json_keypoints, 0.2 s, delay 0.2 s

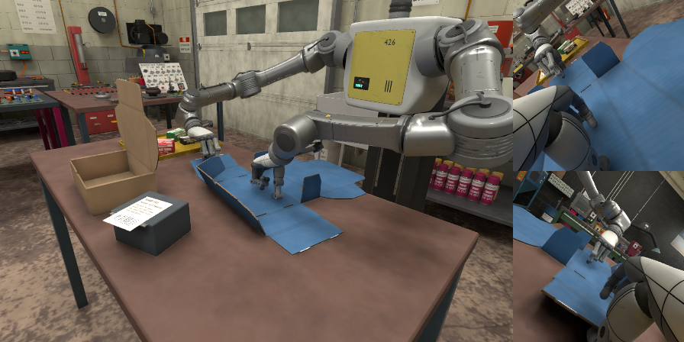R 600 -247 19, -1 44 -90, -1 90 44, 28, tips 15 20 122, 16 82 123, 6 47 80, -11 43 72. L 554 23 6, 1 -4 -100, -1 100 -4, 28, tips 15 -20 121, 17 -82 124, 6 -47 80, -11 -44 72. Base. Camera 989 640 383, -50 -78 -38, -84 54 1
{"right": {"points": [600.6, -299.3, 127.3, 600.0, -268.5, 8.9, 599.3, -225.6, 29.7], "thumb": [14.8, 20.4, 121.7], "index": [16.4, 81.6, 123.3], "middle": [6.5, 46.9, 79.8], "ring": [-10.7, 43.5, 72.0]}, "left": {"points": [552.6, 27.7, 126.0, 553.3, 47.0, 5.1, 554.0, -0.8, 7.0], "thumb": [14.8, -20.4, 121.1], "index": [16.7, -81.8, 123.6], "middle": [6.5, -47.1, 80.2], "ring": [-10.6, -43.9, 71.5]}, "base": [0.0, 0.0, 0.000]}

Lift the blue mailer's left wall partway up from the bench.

{"right": {"points": [602.6, -293.7, 132.4, 601.2, -235.5, 24.8, 600.7, -198.8, 55.3], "thumb": [14.9, 20.2, 121.7], "index": [16.0, 81.6, 123.3], "middle": [6.5, 46.6, 80.4], "ring": [-10.7, 44.2, 71.4]}, "left": {"points": [553.0, 28.4, 103.2, 552.7, 39.7, -17.5, 553.2, 6.5, -16.0], "thumb": [15.8, -28.4, 124.1], "index": [15.8, -81.3, 125.0], "middle": [6.5, -47.2, 80.3], "ring": [-10.6, -43.9, 71.6]}}
